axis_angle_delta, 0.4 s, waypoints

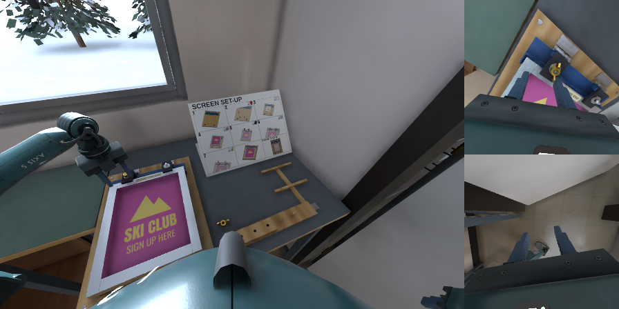R 120 -489 -9, 16 -19 -97, -77 -64 -1, 50. L 451 390 81, 0 1 -100, 71 -70 0, 50. Base. Head 0 43. Camera 113 0 507, 73 0 -68, 0 -100 0

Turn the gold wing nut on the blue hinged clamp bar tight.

right position: 0.0 0.0 0.0
left position: -0.6 2.9 -0.1; rotation: -0.23 0.19 0.95 1.7; gripper: 5.0
base: 0.0 0.0 0.0
